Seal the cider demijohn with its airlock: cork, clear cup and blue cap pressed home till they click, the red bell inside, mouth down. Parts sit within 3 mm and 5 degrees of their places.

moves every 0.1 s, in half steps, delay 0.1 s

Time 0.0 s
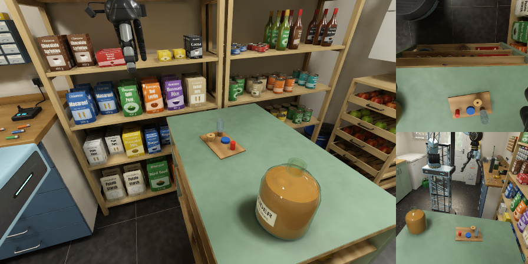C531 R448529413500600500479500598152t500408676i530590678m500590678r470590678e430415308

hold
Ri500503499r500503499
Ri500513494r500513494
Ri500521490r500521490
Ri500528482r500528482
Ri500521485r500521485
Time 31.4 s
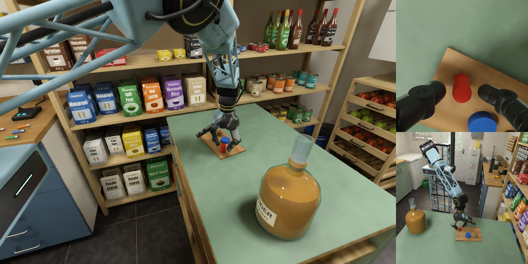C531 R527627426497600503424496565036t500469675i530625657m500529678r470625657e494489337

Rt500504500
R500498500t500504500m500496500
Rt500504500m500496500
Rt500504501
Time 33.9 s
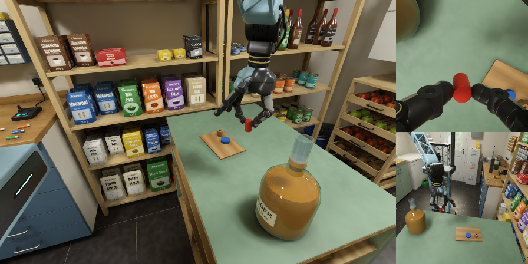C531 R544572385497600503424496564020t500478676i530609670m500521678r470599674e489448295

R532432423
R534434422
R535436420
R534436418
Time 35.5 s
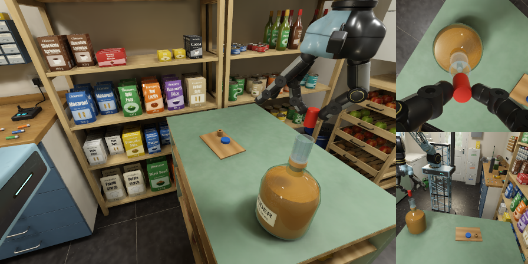C531 R563545341497600503423495564020t500478676i530609670m500521678r470599673e480436269

R500536500
R500540500
R500530500e514514497
R499522498e511512496
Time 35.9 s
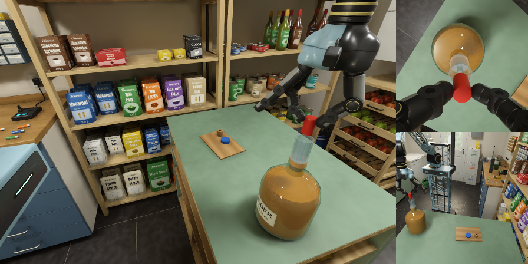C531 R563552341497600503423495564020t500478676i530609670m500521678r470599673e483439269

R499520498e510508499
R498520501
R498520501
R500518500
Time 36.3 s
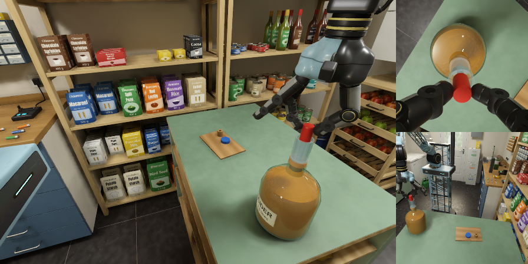C531 R563556341497600503423495564020t500478676i530609670m500521678r470599673e484440269

R502516499
R500510500
hold
hold
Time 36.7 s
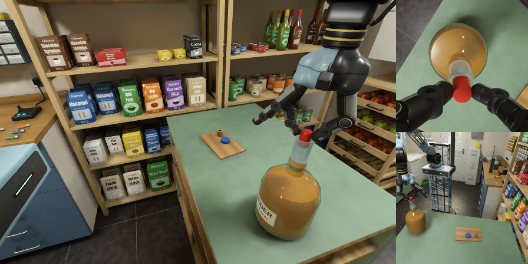C531 R563559341497600503423495564020t500478676i530609670m500521678r470599673e485441269

hold
Rt500504499m500494498
Rt500501500i500501500m500498500
Rt500499500m500501500
hold
Rt500499500i500500501m500501500
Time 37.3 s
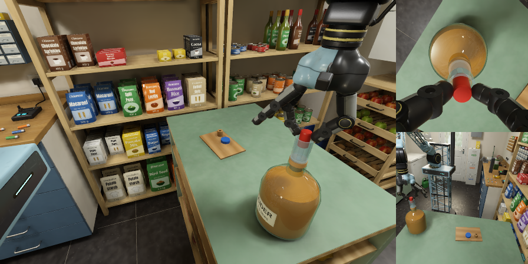C531 R563559341497600503423496564022t500477676i530609670m500522678r470599673e485441269

Rt500499500i500500501
Rt500497500m500503500
R500496500t500493500i500505497m500507500r500508496
R499476503t500490500i500511492m500510500r500516490
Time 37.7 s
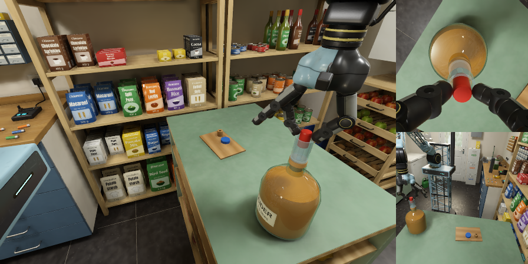C531 R563559341497600503423496564025t500475676i530608670m500524678r470600673e485441269

R496456512t500488500i500513490m500511500r500519488
R488452543500498500500t500487500i500511491m500512500r500516489
R478466576498496501500t500487500m500512500r500511492
R472494599498496501500t500490500r500506495
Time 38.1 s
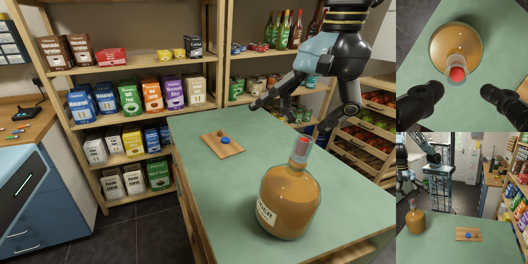C531 R561551346497600504423495563051t500463676i530619662m500536678r470619661e483439274

R469516604499496498500i500505496r500504497
R470534600499496498500
R472540599500496500500i500504496
R472546599500496500500i500502498
